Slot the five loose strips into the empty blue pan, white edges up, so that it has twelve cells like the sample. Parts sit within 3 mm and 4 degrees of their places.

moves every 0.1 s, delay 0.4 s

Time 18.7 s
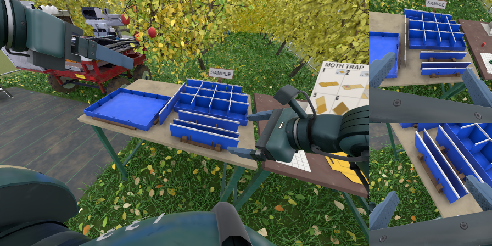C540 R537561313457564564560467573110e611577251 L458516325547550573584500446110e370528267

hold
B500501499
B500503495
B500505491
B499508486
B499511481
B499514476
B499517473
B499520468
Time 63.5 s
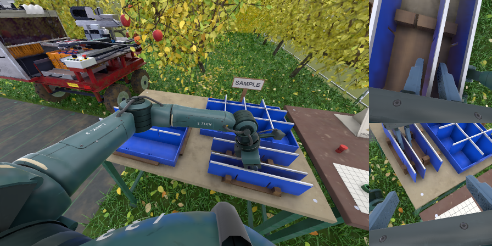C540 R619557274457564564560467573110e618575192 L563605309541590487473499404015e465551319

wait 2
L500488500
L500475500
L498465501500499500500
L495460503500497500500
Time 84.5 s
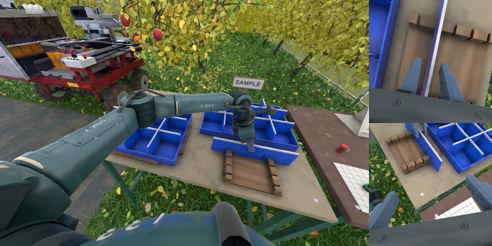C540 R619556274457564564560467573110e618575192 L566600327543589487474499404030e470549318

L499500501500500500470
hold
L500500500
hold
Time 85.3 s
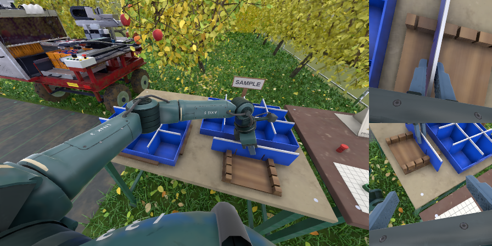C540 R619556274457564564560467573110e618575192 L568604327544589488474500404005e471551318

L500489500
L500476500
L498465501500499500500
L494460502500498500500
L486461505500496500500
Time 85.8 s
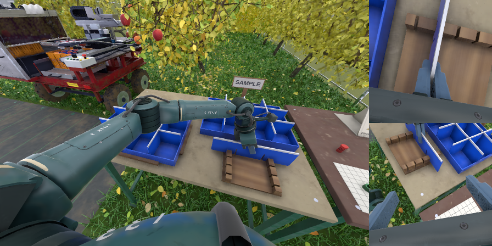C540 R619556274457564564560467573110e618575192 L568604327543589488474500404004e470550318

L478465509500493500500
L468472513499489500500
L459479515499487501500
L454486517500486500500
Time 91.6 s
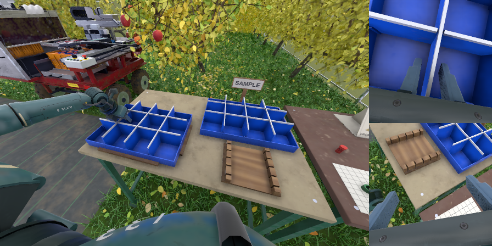C540 R619558274457564564560467573110e618576192 L422606380512589543596499474030e381542290

L497477489
L496467484
L496462481
L501460479
L510463479
L525469479
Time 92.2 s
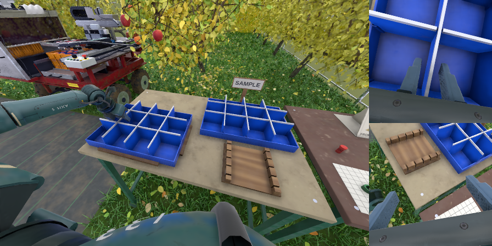C540 R619558274457564564560467573110e618576192 L421600376512589543596499474030e378540286

L537474478
L544480480
Re501500500 L545486483e510495518
L538490487
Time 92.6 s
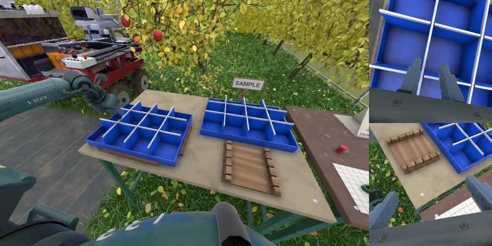C540 R619558274457564564560467573110e618576192 L423583367512589544597500474030e375537281

L526493491
L513497495
L504499499
hold
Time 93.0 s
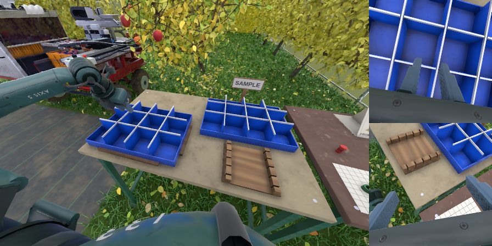C540 R619557274457564564560467573110e618575192 L441575359512589544596500474030e379535287

hold
hold
hold
hold
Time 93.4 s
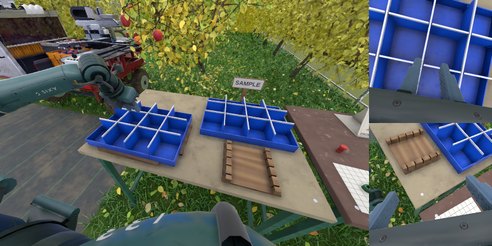C540 R619557274457564564560467573110e618575192 L446574357512589543596500474030e380535289

hold
hold
hold
hold
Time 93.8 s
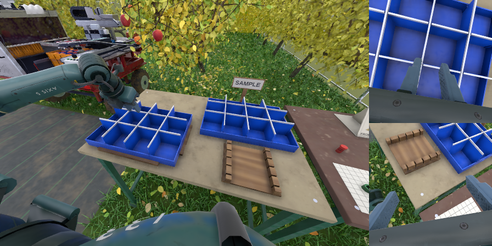C540 R619557274457564564560467573110e618575192 L446574357512589543596500474030e380535289

hold
hold
hold
hold
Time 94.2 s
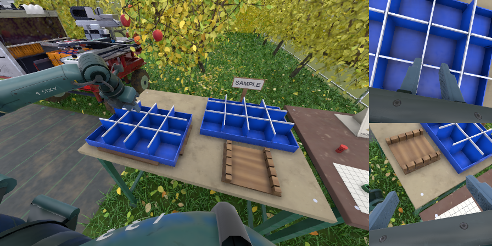C540 R619557274457564564560467573110e618575192 L446574357512589543596500474030e380535289

done
